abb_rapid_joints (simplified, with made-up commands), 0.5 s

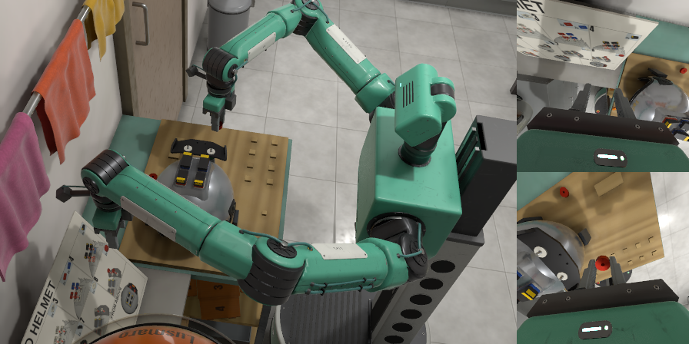R joints 115 35 -100 99 -69 92 -104, 566 -142 252, -1 0 -100, -23 -97 0, 26. L joints 126 32 -124 65 -58 92 26, 705 316 312, 0 0 -100, 4 -100 0, 45. Torso joints 504. Base. Camera 388 966 1350, 3 -66 -75, -98 -15 10
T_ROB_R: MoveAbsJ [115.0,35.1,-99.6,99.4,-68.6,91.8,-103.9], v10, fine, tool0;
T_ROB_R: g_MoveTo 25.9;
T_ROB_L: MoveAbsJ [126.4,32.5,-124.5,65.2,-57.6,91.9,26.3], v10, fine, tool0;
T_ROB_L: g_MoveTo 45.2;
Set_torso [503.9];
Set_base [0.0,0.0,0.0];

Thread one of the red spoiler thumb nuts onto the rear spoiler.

T_ROB_R: MoveAbsJ [113.5,20.8,-95.4,81.8,-68.2,95.9,-130.6], v300, fine, tool0;
T_ROB_R: g_MoveTo 19.9;
T_ROB_L: MoveAbsJ [126.4,32.5,-124.4,65.2,-57.5,92.0,26.3], v10, fine, tool0;
Set_base [0.0,-0.1,0.0];
